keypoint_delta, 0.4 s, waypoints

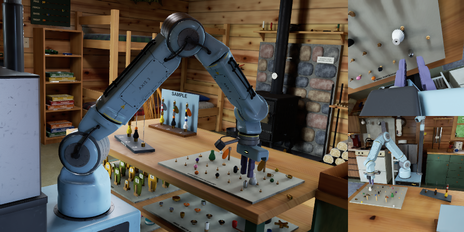R 242 371 1084, 0 100 0, 46 0 -89, 21. Base. Camera 432, 1 19 98, 100 -6 0

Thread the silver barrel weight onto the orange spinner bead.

R500532495501499501501499501 B500500500
